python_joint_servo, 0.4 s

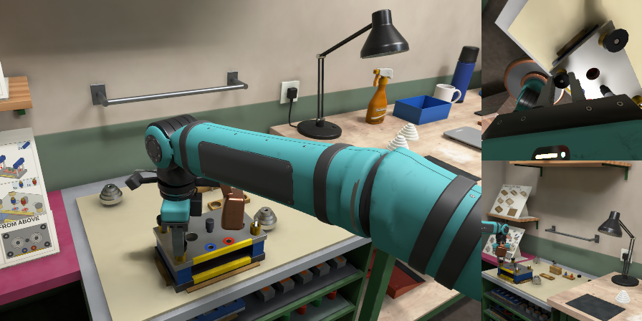R joints 6 -19 120 0 80 132, 455 -38 119, 0 0 -100, 67 -74 0, 27. Camera 8 333 601, 56 -69 -45, -77 -64 4
arm.servo_j([0.098, -0.336, 2.087, 0.005, 1.388, 2.303])
arm.gripper.move(0.027)

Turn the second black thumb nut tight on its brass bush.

arm.servo_j([0.096, -0.337, 2.089, 0.003, 1.385, 2.888])
arm.gripper.move(0.040)
